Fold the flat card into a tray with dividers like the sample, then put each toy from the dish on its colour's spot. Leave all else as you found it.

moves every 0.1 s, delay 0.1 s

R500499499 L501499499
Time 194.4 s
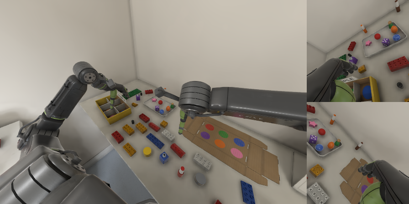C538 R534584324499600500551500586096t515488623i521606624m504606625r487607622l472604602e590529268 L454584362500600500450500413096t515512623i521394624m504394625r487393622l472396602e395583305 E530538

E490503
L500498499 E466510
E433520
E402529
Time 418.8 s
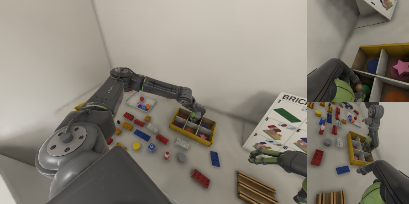C543 R591595267500600500456500590096t515488623i523601626m506606625r490541566l479539560e618568176 L561623344500600500403500476002t515466624i516442625m507456563r490457556l478458551e464559350 E543543

hold
hold
hold
hold
Lt502490498
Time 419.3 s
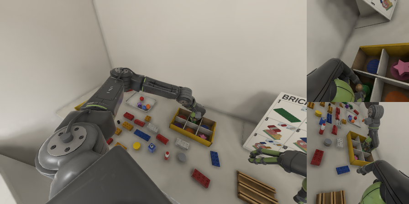C543 R592595267500600500456500590096t515488623i523601626m506606625r490541566l479539560e618568177 L561623345501600501403501476002t515466624i516442625m507456563r490457556l478458551e464559350 E543543

Lt501495499i501505499
L498501499t500499500i500501500
L498499500t500502500i500498500
L499497500t500504500i500496500
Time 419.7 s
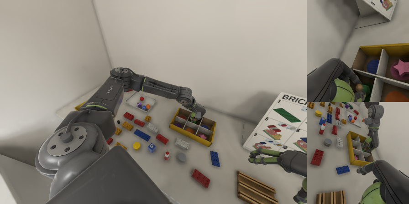C543 R592595267500600500456500590096t515488623i523601626m506606625r490541566l479539560e618568177 L561623344500600501403501476003t515466624i516442625m507456563r490457556l478458551e464559350 E543543

L499492500t500506500i499493500m500500502r500501502l500500501
L499485499t500506500i499492500m500500504r500502503l501502503
L499479499t500503500i499495500m500501504r500503504l501503504
L499476499m499501507r500501506l500501504e498486501
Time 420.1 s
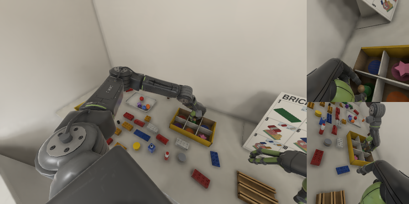C543 R591595267500600500456500590096t515488623i523601626m506606625r490541566l479539560e618567176 L561620344500600500403500476012t515472624i515435625m507456565r490458558l478459552e463557350 E543543

L495477502m499500504r500500504l500500503
L487481506500499500500m499499504r500500503l500500502
L478485511500495500500t500509500i500492500m500500502r500500502l501500502
L468490515500489500500m500501503r500500502
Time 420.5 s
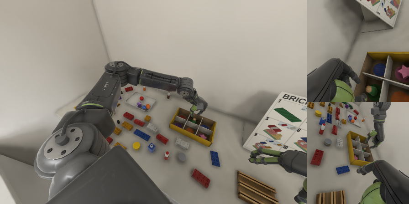C543 R591595267500600500456500590096t515488623i523601626m506606625r490541566l479539560e618567177 L559611346500600501403500476014t515473624i515433625m506456570r490459563l478460557e460552350 E543543

L461494519500484500500i500493500m500500502r500500502l500500502
L458497521500482500500m500500502
L457499521500482500500l500500501e464499492
L457500521499482501500l501500501
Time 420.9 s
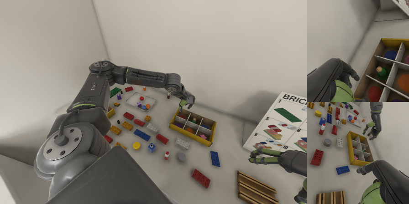C543 R591595267500600500456500590096t515488623i523601626m506606625r490541566l479539560e618567176 L543608354500600501411501455026t515482624i515424625m506457573r490459565l478461559e445552348 E543543

L458500521499482501500
L458500521500483500500
L458498521501483500500
L457499520500482501500
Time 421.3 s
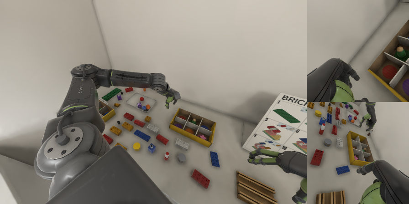C543 R592596267500600500456500590096t515488623i523601626m506606625r490541566l479539560e618568176 L524609363500600500426500433027t515482624i515424625m506457574r490459566l479461560e430553343 E543543

L458499521500482501500
L458499521500482501500
L459499520500482500500
L460500519500483500500
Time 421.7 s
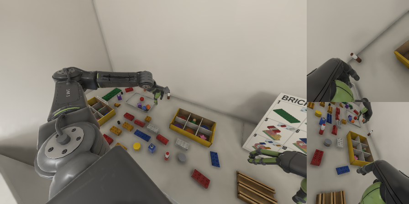C543 R592596267500600500456500590096t515488623i523601626m506606625r490541566l479539560e618568176 L506609373500600500447500415027t515482624i515424625m506457574r490459566l479461560e418554337 E543543

L466504517501484501500
L476510512501487501500
L487511506500491500500
L495505502500496500500
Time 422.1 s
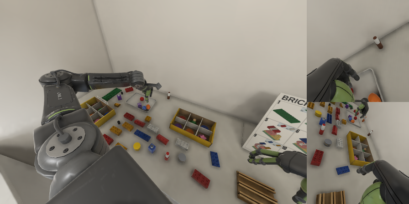C543 R592596267500600500456500590096t515488623i523601626m506606625r490541566l479539560e618568176 L491612380500600500469500405027t515482624i515424625m506457574r490459566l479461560e412554332 E543543

hold
L500499499
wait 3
L501499498
L502499498
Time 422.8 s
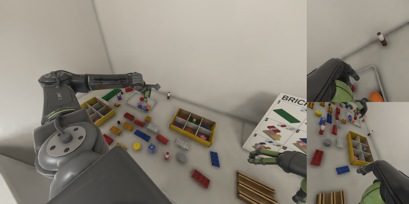C543 R592596267500600500456500590096t515488623i523601626m506606625r490541566l479539560e618568176 L490614381500600500472500404027t515482624i515424625m506457574r490459566l479461560e411554332 E543543

hold
hold
hold
L493499498500492500500t500499500i500501500
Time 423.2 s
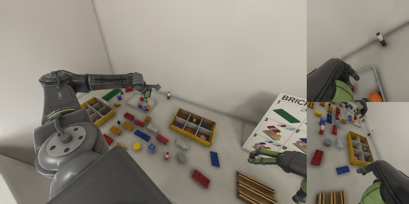C543 R592596267500600500456500590096t515488623i523601626m506606625r490541566l479539560e618568176 L490614381500600500472500404027t515482624i515424625m506457574r490459566l479461560e412554332 E543543

L485499497500485500500
L479498495500482500500
L476498494500481500500
L476499495500482500500
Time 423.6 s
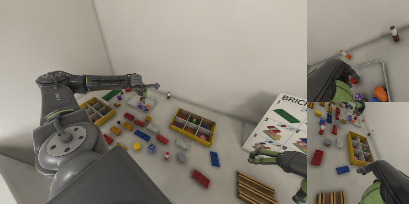C543 R592596267500600500456500590096t515488623i523601626m506606625r490541566l479539560e618568176 L483614380500600500494500400025t515481624i515425625m506457574r490459566l479461560e410554330 E543543

L478499495500482501500
L482499496500482501500
L486499497500483500500
L493499498500490500500
